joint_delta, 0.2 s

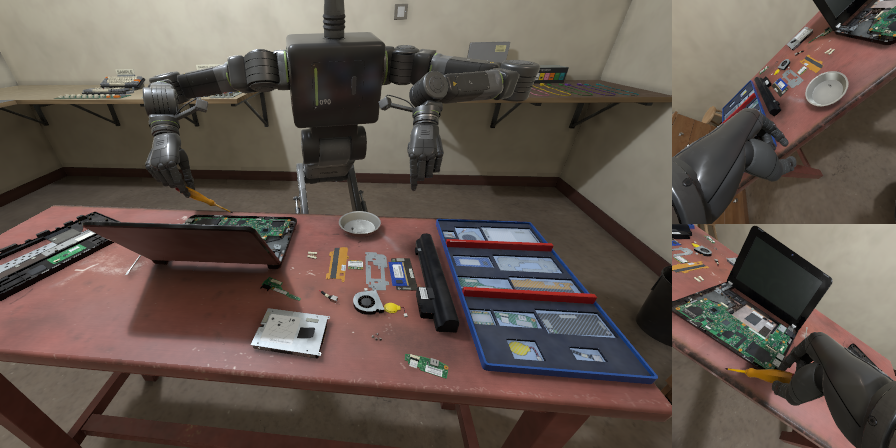R joints 123 113 -115 128 73 -53 30, 372 -428 76, 5 19 -98, 99 -13 2, 8, tips 15 30 125, 15 60 126, 7 45 63, -10 43 56, -22 41 51. L joints 92 53 -87 131 51 -72 63, 449 131 78, 0 0 -100, -94 34 0, 9, tips 15 -30 125, 15 -64 126, 6 -43 75, -10 -40 66, -21 -39 60. Torso joints 175. Base. Camera 1098 -164 399, -83 12 -54, 16 99 -2

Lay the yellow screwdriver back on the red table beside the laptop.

R487484483503433494517492t501510498i501490497m500500500r500499501l500500500 L499500499499499501500501t500500500i500500500m500500500r500501499l500500499 T501 B500500500
